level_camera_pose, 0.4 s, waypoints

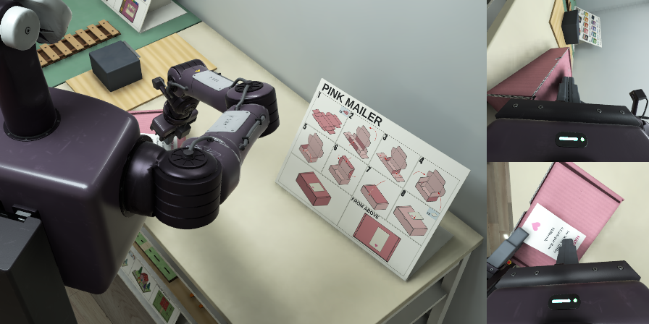R -199 1200 1225, -26 93 27, 73 0 68, 0. L -280 1197 1186, 3 20 98, 18 -96 19, 0. Base. Camera 2090, 0 73 69, 100 0 0
R450800556474593527573500568000 L430799546503520598518404519000 B500500500

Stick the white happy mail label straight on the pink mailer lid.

R450802556474593527573500568000 L430799546503520598518404519013
